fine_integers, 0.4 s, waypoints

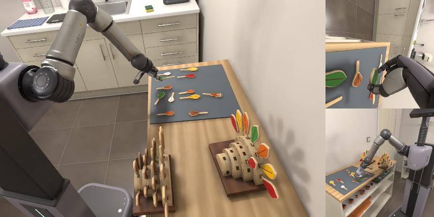R 503 -370 78, 21 -59 -78, 81 55 -20, 20, tips 12 16 104, 12 61 105, 6 37 56, -9 35 50. Base. Camera -392 -673 712, 70 24 -67, 23 -97 -11
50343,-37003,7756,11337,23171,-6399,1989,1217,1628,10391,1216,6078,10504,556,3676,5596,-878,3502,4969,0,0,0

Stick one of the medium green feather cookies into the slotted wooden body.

41115,-42471,10357,6046,24778,-9344,445,1210,2321,10328,1320,5376,10415,552,3671,5654,-876,3505,4961,-7,-6,1
